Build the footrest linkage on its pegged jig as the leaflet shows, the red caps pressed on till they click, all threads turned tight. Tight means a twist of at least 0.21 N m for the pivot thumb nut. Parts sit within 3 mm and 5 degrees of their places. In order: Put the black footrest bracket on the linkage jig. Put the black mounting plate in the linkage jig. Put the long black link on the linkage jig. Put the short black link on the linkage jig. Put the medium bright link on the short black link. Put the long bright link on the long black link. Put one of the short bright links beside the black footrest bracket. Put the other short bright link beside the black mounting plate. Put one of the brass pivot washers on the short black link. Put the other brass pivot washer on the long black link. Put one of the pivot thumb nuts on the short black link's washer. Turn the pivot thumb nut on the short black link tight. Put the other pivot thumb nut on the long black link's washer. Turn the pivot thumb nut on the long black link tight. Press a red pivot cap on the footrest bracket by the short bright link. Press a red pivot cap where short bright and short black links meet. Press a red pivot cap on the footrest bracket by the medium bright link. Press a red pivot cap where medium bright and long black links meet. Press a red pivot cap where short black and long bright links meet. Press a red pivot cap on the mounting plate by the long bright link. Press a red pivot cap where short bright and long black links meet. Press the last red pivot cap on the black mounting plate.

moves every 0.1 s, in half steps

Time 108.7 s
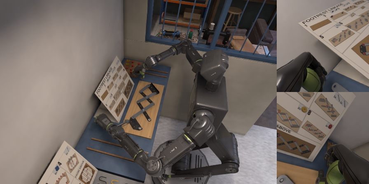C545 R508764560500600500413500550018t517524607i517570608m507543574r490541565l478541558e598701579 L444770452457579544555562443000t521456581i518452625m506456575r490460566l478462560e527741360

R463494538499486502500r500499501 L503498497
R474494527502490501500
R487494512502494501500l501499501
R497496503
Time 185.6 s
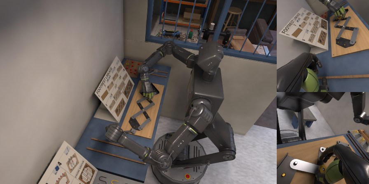C545 R530776517500600500533500406036t515521625i524572625m506571625r490540566l478539560e570710589 L474755412500600500516500401018t517476606i517430608m506457574r490460566l479461560e538742371

R519498469t500502500
R497498467
R477498469
R462498480t496504499
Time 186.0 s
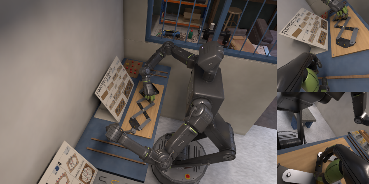C545 R531776510501600500533500406035t524521625i524572625m506571625r490540566l478539560e567711586 L475755412500600500516500401018t517476606i517430608m506457574r490460566l479461560e538742371

R453498496t490503499e474500478
R458500517t488497500e487498489
R473504535t486490501e503498503
R503504541t492487502
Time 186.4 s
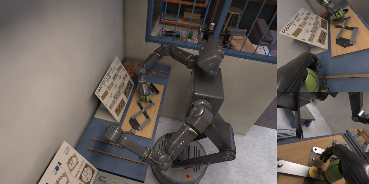C545 R524776512500600500533500406027t512529623i524572625m506571625r490540566l478539560e564710584 L474756411500600500517500401018t517476606i517430608m506457574r490460566l479461560e538742371

R527500539t496489501
R542498519t502496501
R544498501t505500501
R534498482t506503500
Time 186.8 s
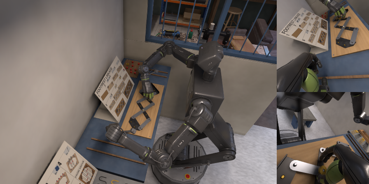C545 R531776516499600500533500406039t511517624i524572625m506571625r490540566l478539560e570710589 L475755412500600500516500401018t517476606i517430608m506457574r490460566l479461560e538742370

R516498472t505505500
R495498466t503505500
R477498469t500506499
R462498480t497506499e467498474
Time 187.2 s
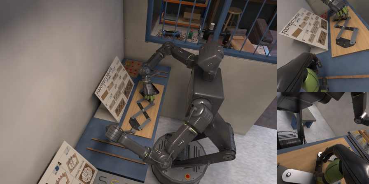C545 R531776510501600500533500406035t524521625i524572625m506571625r490540566l478539560e567711586 L475755412500600500516500401018t517476606i517430608m506457574r490460566l479461560e538742371

R455498497t492504499
R458500517t490498501
R474502533t487490502
R501504540t490486503
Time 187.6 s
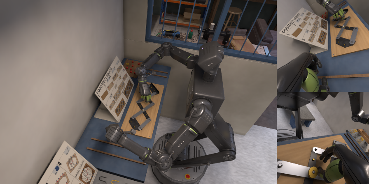C545 R524776511500600500533500406023t515533622i524572625m506571625r490540566l478539560e564711584 L474755411500600500517500401018t517476606i517430608m506457574r490460566l479461560e538742371

R524502540t494485502
R543500523t499489501
R547498504t503494501
R535498485t504498501
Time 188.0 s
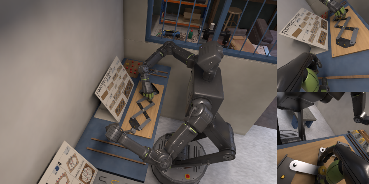C545 R531776516500600500533500406040t509516624i524572625m506571625r490540566l478539560e570711589 L475755412500600500516500401018t517476606i517430608m506457574r490460566l479461560e538742370

R516498472t504502500e488496492
R495500466t503505500e471494479
R475498468t501507499
R462496480t497510499
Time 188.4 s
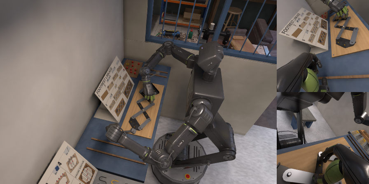C545 R531776511501600500533500406044t524512625i524572625m506571625r490540566l478539560e567710586 L475755412500600500516500401018t517476606i517430608m506457574r490460566l479461560e538742371

R453498494t492512499
R458500511t484513499
R467502522t478510499
R486502529t474507500
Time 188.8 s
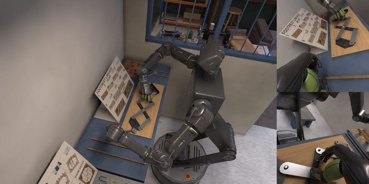C545 R527776513501600501532500405032t535525623i524572625m506571625r490540566l478539560e565711585 L475755412500600500516500401018t517476606i517430608m506457574r490460566l479461560e538742371

R503500529t472503500
R523500514t474503499
R537500496t482505497
R534498480e505494504
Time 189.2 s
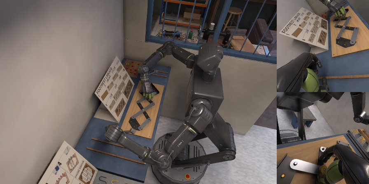C545 R530777517500600500533500406037t506519624i524572625m506571625r490540566l478539560e570711589 L474755412500600500517500401018t517476606i517430608m506457574r490460566l479461560e538742371

R521496469t496509498
R501496460t502514498m501502501
R483498458t505521498
R466498469t504527498
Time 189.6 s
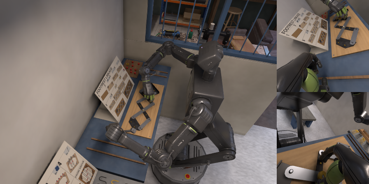C545 R530777512500600501532501405054t510503624i524572625m507571625r490540566l478539560e567710587 L475755413500600500516500401018t517476606i517430608m506457574r490460566l479461560e538742371

R460496482t501534497
R473498499t503536496
R488498523t507521496
R504498544t505495502
